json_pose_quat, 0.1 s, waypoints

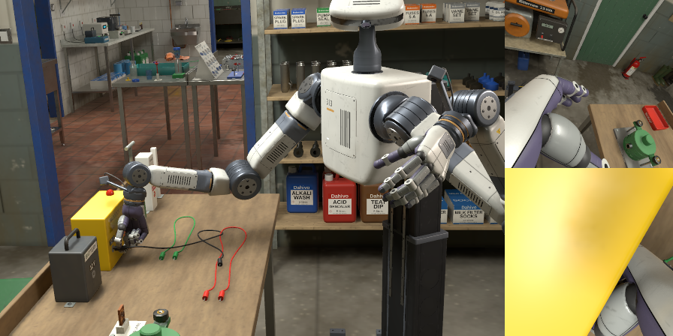R 681 -278 51, 54 54 -64, -36 -54 -76, 0, tips 16 37 106, 18 58 109, 6 45 62, -10 43 56, -23 41 51. L 325 493 426, 73 -44 -52, -46 -88 11, 96, tips 15 12 123, 21 -106 124, 4 -106 125, -13 -107 122, -28 -104 102. Base. Camera 949 1422 782, -36 -89 -29, -92 38 -4
{"right": {"position": [0.681, -0.278, 0.051], "rotation": [0.381, -0.857, 0.293, -0.187], "gripper": 0.000, "thumb": [0.016, 0.037, 0.106], "index": [0.018, 0.058, 0.109], "middle": [0.006, 0.045, 0.062], "ring": [-0.010, 0.043, 0.056], "little": [-0.023, 0.041, 0.051]}, "left": {"position": [0.325, 0.493, 0.426], "rotation": [0.162, 0.853, -0.181, 0.462], "gripper": 0.096, "thumb": [0.015, 0.012, 0.123], "index": [0.021, -0.106, 0.124], "middle": [0.004, -0.106, 0.125], "ring": [-0.013, -0.107, 0.122], "little": [-0.028, -0.104, 0.102]}, "base": [0.000, 0.000, 0.000]}

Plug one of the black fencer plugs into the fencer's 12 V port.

{"right": {"position": [0.694, -0.283, 0.055], "rotation": [0.382, -0.855, 0.295, -0.189], "gripper": 0.001, "thumb": [0.022, 0.063, 0.086], "index": [0.025, 0.029, 0.081], "middle": [0.006, 0.046, 0.061], "little": [-0.022, 0.041, 0.051]}, "left": {"position": [0.326, 0.492, 0.426], "rotation": [0.162, 0.854, -0.181, 0.461]}}
